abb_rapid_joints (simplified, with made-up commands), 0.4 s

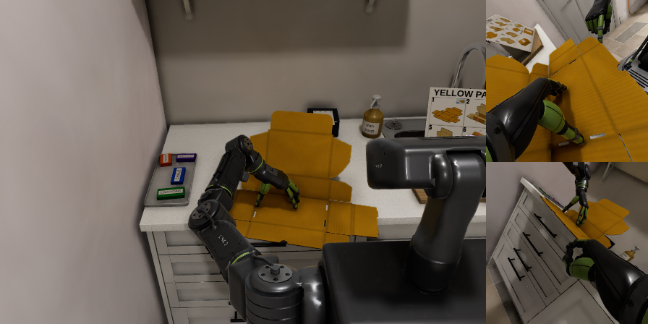R joints 29 44 -79 133 -19 -55 66, 351 -20 854, 37 27 -89, 73 50 46, 0, tips 33 78 95, 28 110 121, 5 40 64, -10 38 59, -22 38 54. L joints 71 27 -57 49 98 -88 -78, 582 180 931, 0 -2 -100, 8 100 -2, 96, tips 15 12 123, 21 -106 124, 4 -106 125, -13 -107 122, -28 -104 102. Torso joints 429. Base. Camera -368 249 1744, 82 2 -56, 0 -100 -4
T_ROB_R: MoveAbsJ [28.9,44.2,-79.1,133.3,-19.1,-55.0,65.8], v10, fine, tool0;
T_ROB_R: g_MoveTo 0.0;
T_ROB_R: Set_thumb [32.6,78.3,94.5];
T_ROB_R: Set_index [28.3,110.0,121.4];
T_ROB_R: Set_middle [5.5,40.0,64.2];
T_ROB_R: Set_ring [-9.6,38.0,59.0];
T_ROB_R: Set_little [-22.2,37.7,54.3];
T_ROB_L: MoveAbsJ [70.9,27.0,-56.5,49.2,98.3,-88.5,-77.6], v10, fine, tool0;
T_ROB_L: g_MoveTo 96.0;
T_ROB_L: Set_thumb [14.9,12.4,122.9];
T_ROB_L: Set_index [21.1,-105.7,124.2];
T_ROB_L: Set_middle [4.2,-106.0,125.4];
T_ROB_L: Set_ring [-12.5,-106.9,121.5];
T_ROB_L: Set_little [-28.1,-104.4,102.2];
Set_torso [428.7];
Set_base [0.0,0.0,0.0];

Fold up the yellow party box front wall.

T_ROB_R: MoveAbsJ [22.4,24.7,-79.2,119.0,-39.9,-60.1,71.6], v300, fine, tool0;
T_ROB_R: Set_thumb [32.7,78.4,95.2];
T_ROB_R: Set_index [28.4,109.9,121.5];
T_ROB_R: Set_middle [5.5,40.0,64.9];
T_ROB_R: Set_ring [-9.7,37.6,58.8];
T_ROB_R: Set_little [-22.1,37.6,54.6];
T_ROB_L: MoveAbsJ [69.6,26.1,-56.7,46.8,97.9,-87.2,-80.1], v40, fine, tool0;
T_ROB_L: Set_thumb [15.0,11.8,123.4];
T_ROB_L: Set_middle [4.1,-106.0,125.4];
Set_base [0.1,0.0,0.0];
